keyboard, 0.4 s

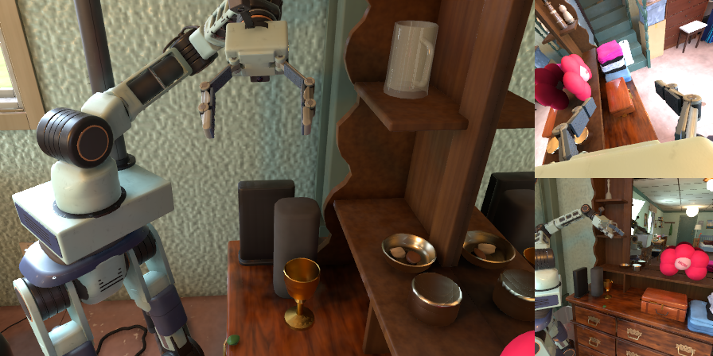R -13 224 549, 1 53 -85, -100 5 3, 123. Camera 744, 0 48 88, 100 0 0

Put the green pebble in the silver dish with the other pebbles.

> d37 f88 s14 i10 q4 l5 x11
